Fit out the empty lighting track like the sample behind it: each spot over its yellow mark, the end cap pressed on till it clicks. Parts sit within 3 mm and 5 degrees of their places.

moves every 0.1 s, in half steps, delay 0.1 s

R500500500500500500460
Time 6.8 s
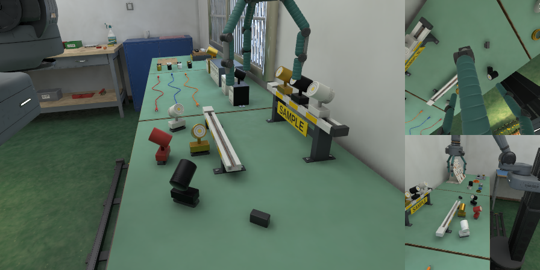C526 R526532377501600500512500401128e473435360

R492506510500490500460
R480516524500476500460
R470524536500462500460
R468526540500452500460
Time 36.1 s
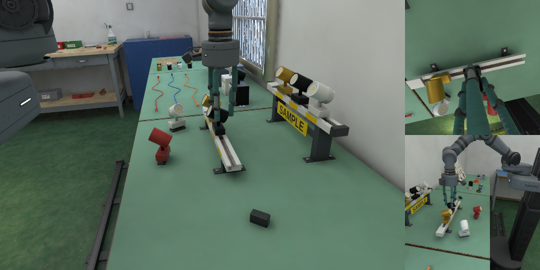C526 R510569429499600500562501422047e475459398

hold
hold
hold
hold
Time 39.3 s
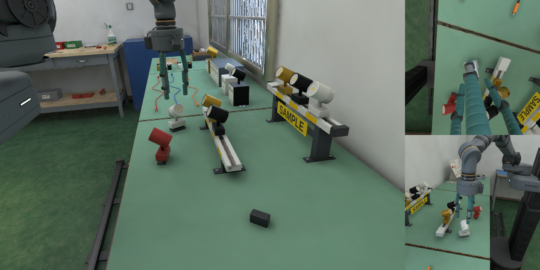C526 R473562465500600500543500590066e452461416

hold
hold
R500520500
R500540500
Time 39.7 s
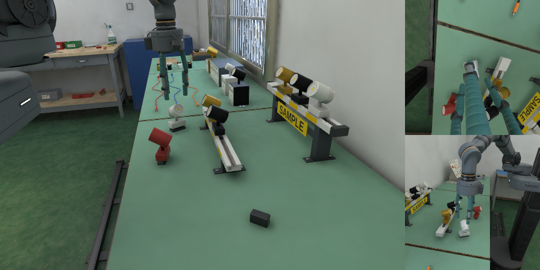C526 R473564465500600500544500590066e452462416

R500554500
R500556502500502500500
R500548500
R500532500500500500500
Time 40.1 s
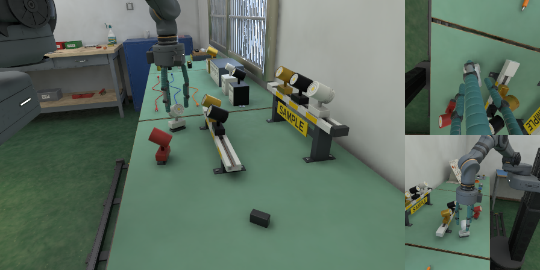C526 R472575465500600500544500590066e453469419

R500516500
hold
hold
hold
R500500500500500500460
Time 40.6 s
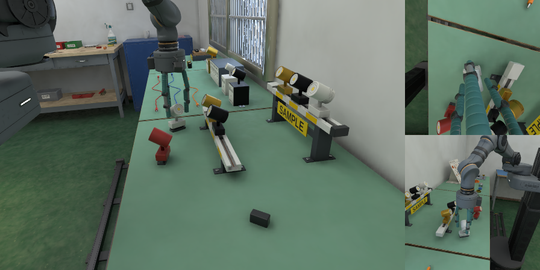C526 R472577465500600500544500590066e453470420

R500500500500500500460
R500500500500500500460
R500498500500500500460
R500500500500500500460
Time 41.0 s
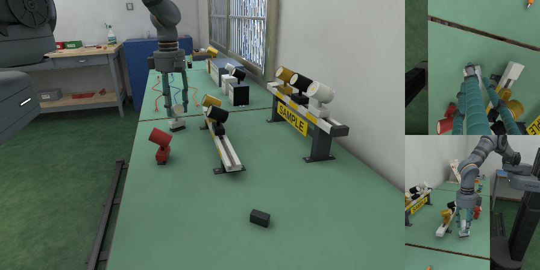C526 R472577465500600500544500590048e453470420

R500500500500500500490
R500500500500500500490
R500500500500500500490
R502496500
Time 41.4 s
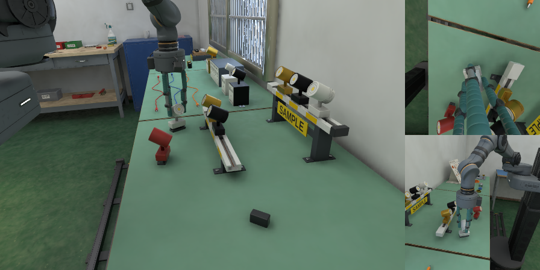C526 R472577465500600500544500590047e453470420

R502478498
R504458490500502500500
R512454460500514500500
R526462428500528500500e516436454
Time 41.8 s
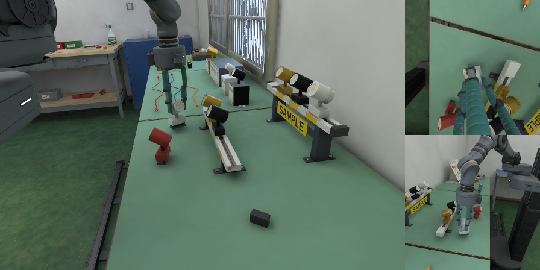C526 R473572463500600500546500589047e454463416

R533478406500540500500e524440448
R535494400498548500500e528454448
R535500400498554502500e530464450
R535500402498556502500e532470450
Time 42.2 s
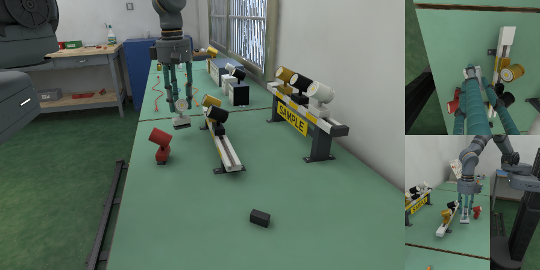C526 R481568443500600501572499570047e460452404

R533500404498558500500
R531500408498556500500
R529500412498558500500
R529500416498558500500
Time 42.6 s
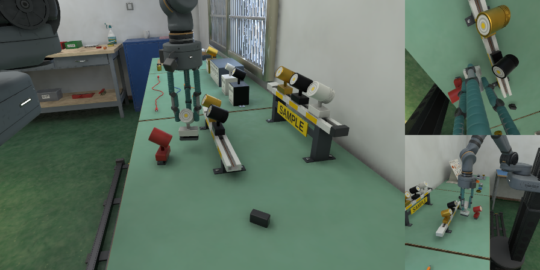C526 R488568422500600501594500533047e466446393

R531498416498558500500
R531498416498556500500
R531500414498556500500
R531500412498558500500
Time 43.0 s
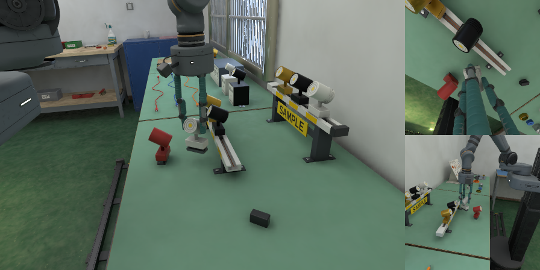C526 R495568403500600500599500489047e472443381

R531500410500558500500
R533500406500558500500
R535498404498554500500
R539498402498552500500
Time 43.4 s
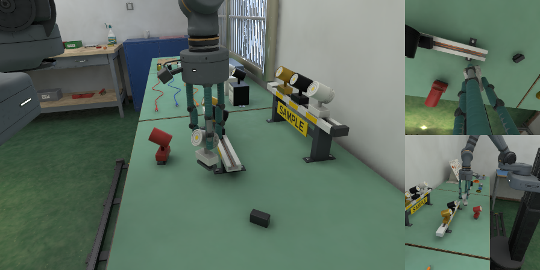C526 R502568383500600501585500447047e479442368

R545500416500544500500
R552500438500534500500
R554500468498524500500
R548498498498516500500
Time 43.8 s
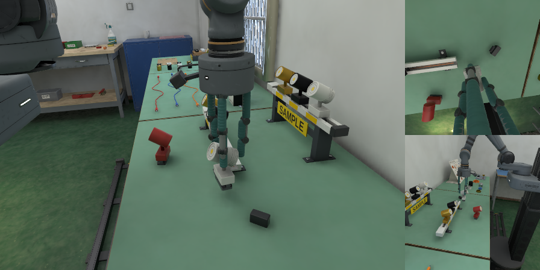C526 R513568366500600501565501424047e485443357

R530498516
R510498520
R502500514500500498500
R500500506
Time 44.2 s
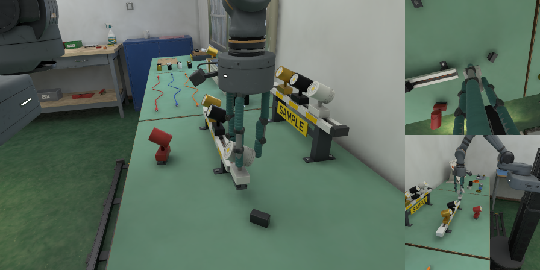C526 R518568369500600500561500421047e486445359

R500498502
hold
hold
hold
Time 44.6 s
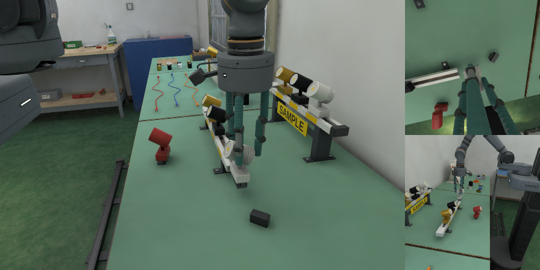C526 R518568369500600500561500421047e486445359

hold
R498500512502502500500
R498502522
R496500524
R496500522
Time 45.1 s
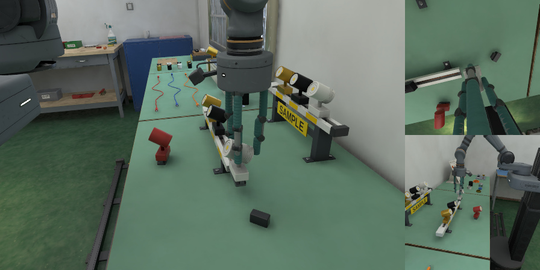C526 R518569373500600501560501420047e486446361

R498498518
R498498518
R496500528
R494500544
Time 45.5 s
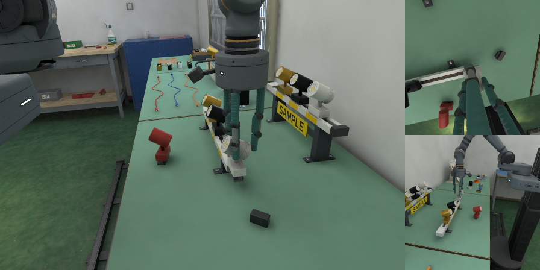C526 R517568376500600501560500420047e485446364

R492498562
R490498576
R489500578
R488498572
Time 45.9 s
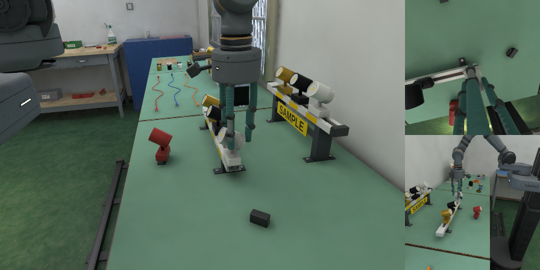C526 R516569389500600501560501420047e483448372

R492498554
R496498536
R498498520
R500498510502502500500
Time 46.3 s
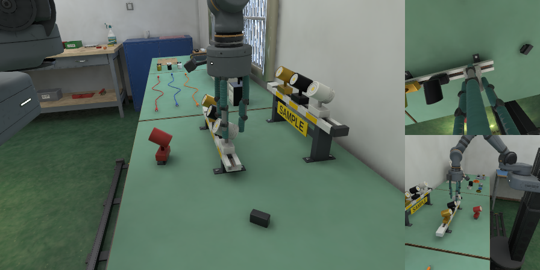C526 R514569402500600501560500420047e481450380

hold
hold
hold
hold
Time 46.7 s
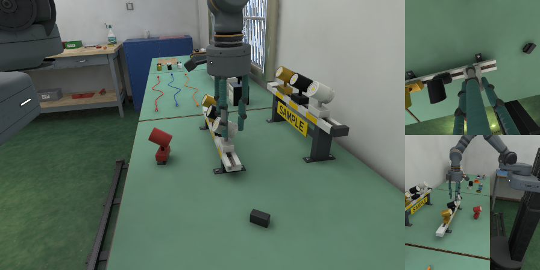C526 R514569403500600501560501420047e481450380

hold
R500500500500500500514
hold
hold
hold
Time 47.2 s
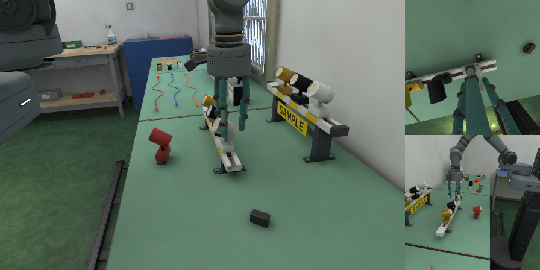C526 R514569403500600502560501420057e481450380

hold
hold
R500488500
R498464500
R498438494500502500500
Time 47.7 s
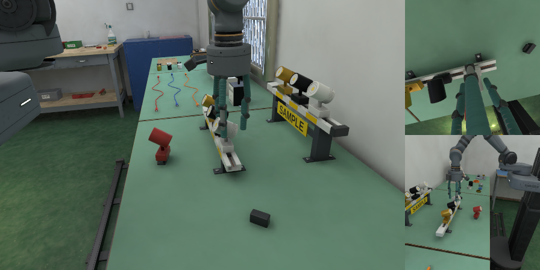C526 R514567403500600502560501420061e479448379

R500416484500508500500
R504430466498522502500
R508472446498542502500
R510508438498556502500
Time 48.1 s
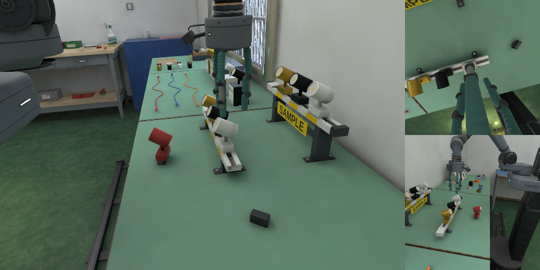C526 R514552398500600501549501413061e475440372

R510520442500560500500
R506520448498558500500
R504520452498558500500
R506520454498560500500
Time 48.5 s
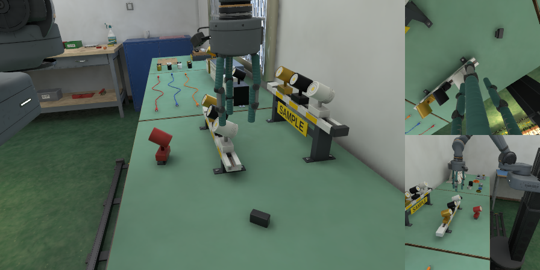C526 R516556385500600501507501400061e477440367

R506518456500560502500
R506516458500558500500
R506516458498558500500
R504518458498558500500
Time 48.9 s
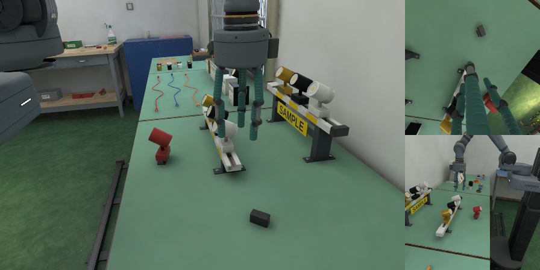C526 R517559376500600501467501405061e479441363

R506518458498560500500
R506518458498560500500
R506518456498558500500
R506518454498558500500
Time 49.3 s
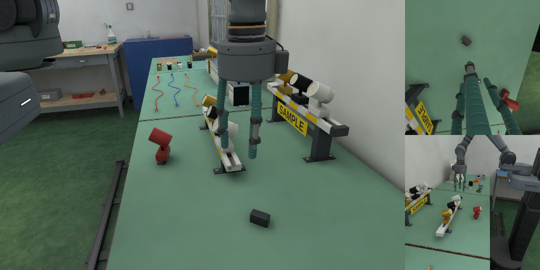C526 R519564366500600500425500434061e483443358

R506518454500558500500
R508520450500558500500
R508522448498558500500
R508526448498552500500
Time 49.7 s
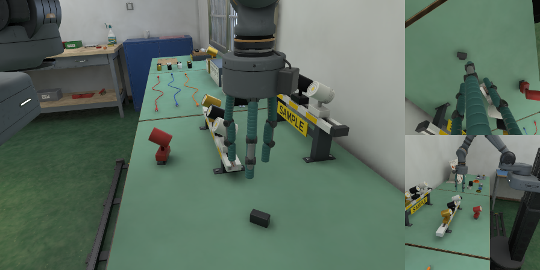C526 R520568355500600501404500472061e487446352

R506528450498544500500
R506528458498532500500
R504526472500516498500
R502520484500506498500
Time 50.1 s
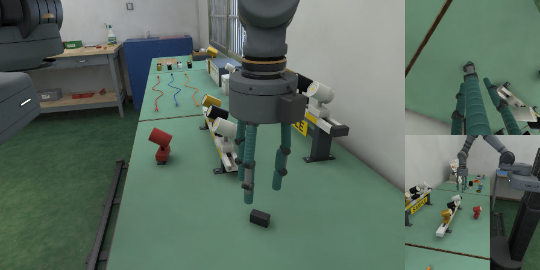C526 R521574346499600500400499500061e490449347

R500512492
R502504498
hold
hold
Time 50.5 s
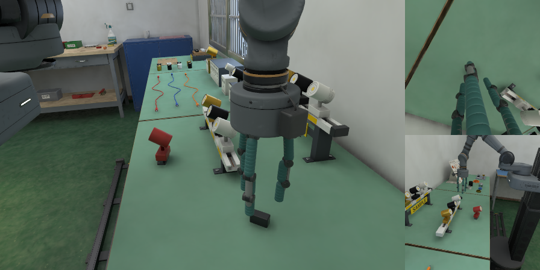C526 R521577344500600500400500503061e491451345

hold
R500518500
R502540498
R504554498
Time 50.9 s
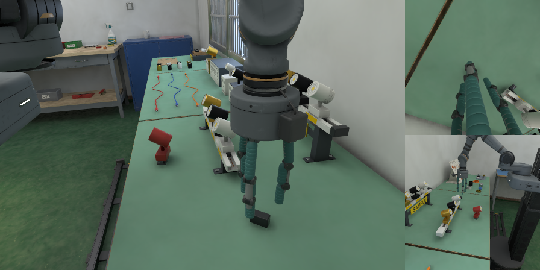C526 R522581344500600500400500503061e494454345

R504554498
R502544498
R500530498
R498516500
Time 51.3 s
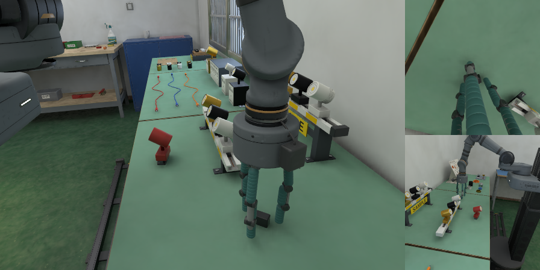C526 R522591343500600500400500503061e498462344

hold
hold
hold
R500500500500500500460
R500500500500500500460
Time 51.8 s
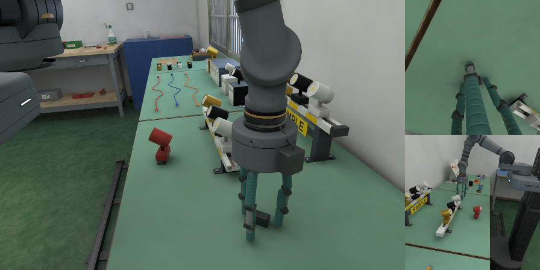C526 R522591343500600500400500503061e498463345

R500500500500500500460
R500500500500500500460
R500500500500500500460
R500500500500500500490
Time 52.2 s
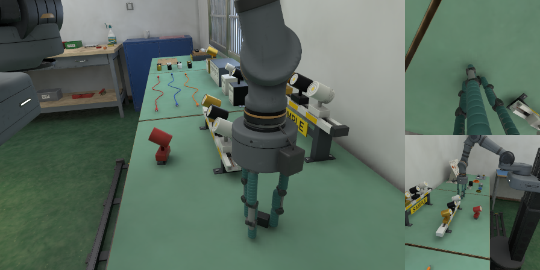C526 R522591343500600500400500503043e498463345

R500500500500500500490
R500500500500500500490
R500488500
R500466500
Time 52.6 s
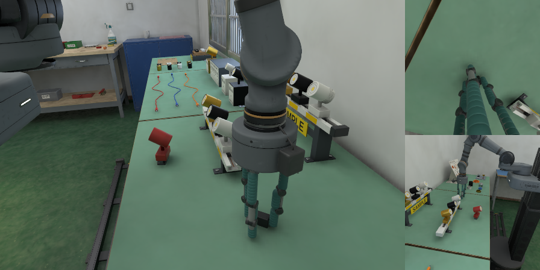C526 R522591343500600500400500503042e498463345

R496448512500490500500
R492442536500472500500
R488454556500456502500
R486478566500446502500
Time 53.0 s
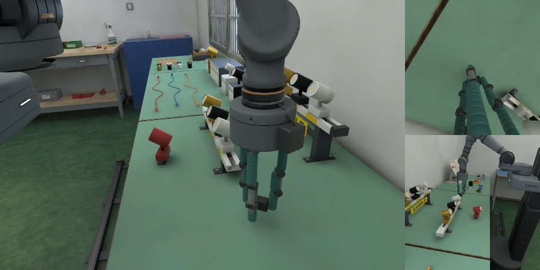C526 R521581347501600500400501493042e494454347

R484498570500444500500
R484504568500446500500
R488512556502454500500
R492522544502466500500
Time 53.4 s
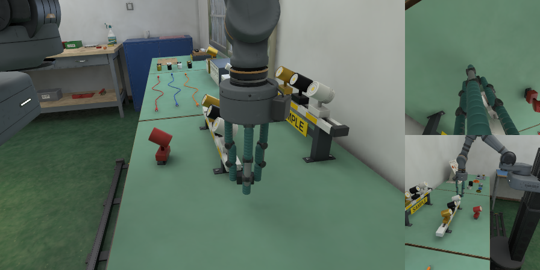C526 R518579363500600500413500450042e490453360

R496524530502480500500
R496516524
R496508518
R498504510500500500500
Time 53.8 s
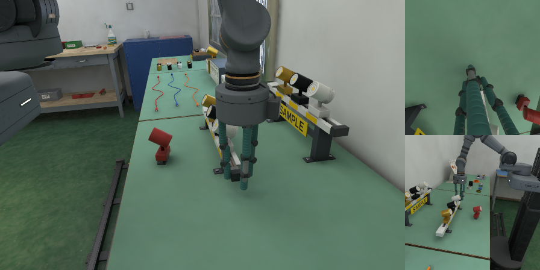C526 R517583369500600500421500439042e491455364

hold
R500500500
hold
hold
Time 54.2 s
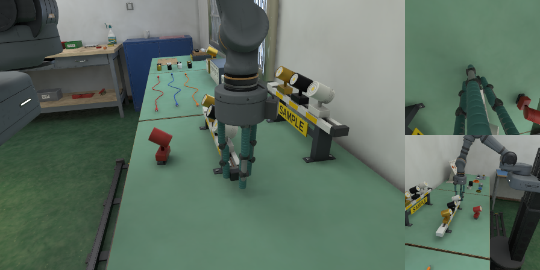C526 R516584370500600500421500439042e491456365

R500500508
R498500516498502500500
R498500516
R498500512
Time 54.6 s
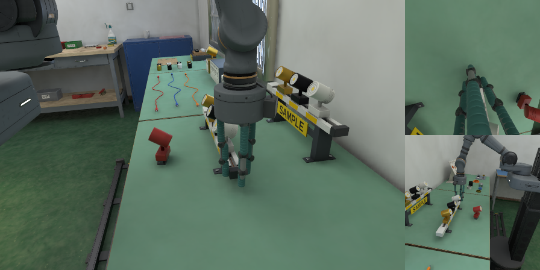C526 R516584373500600499420500440042e491456367

R498500510
R498500510
hold
hold
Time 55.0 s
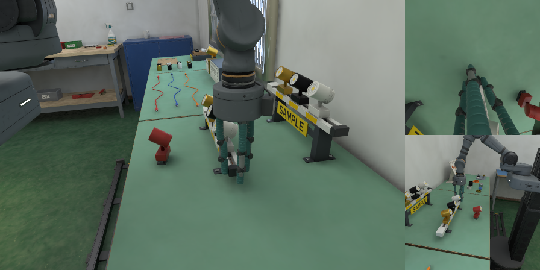C526 R516584375500600499420500440042e490456368

R500500500
hold
hold
R500500506
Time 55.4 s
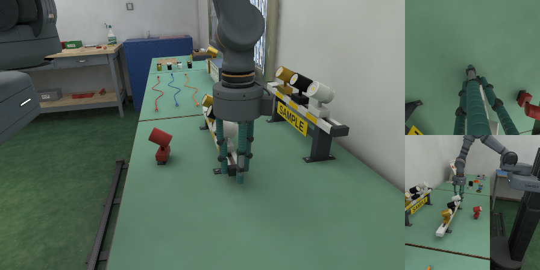C526 R516584375500600500420500440042e490456368

R498500514
R498500518
R496500522
R496500528
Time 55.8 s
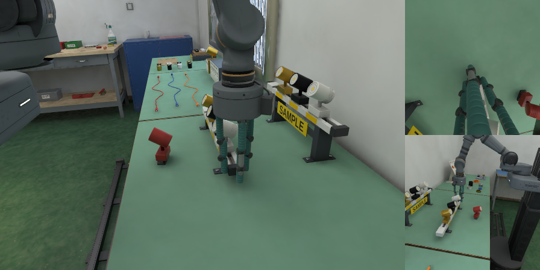C526 R516584376500600498420499440042e490457370

R496500534
R496500534
hold
hold
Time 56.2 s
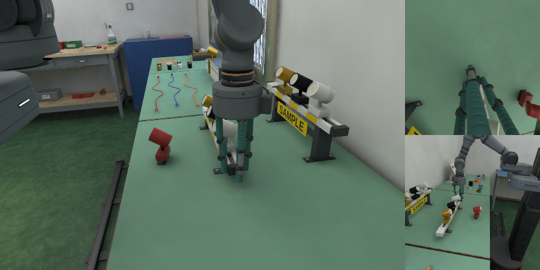C526 R516584376500600498420498440042e490457371

R498500522
R498500512
R500500502
R500500496
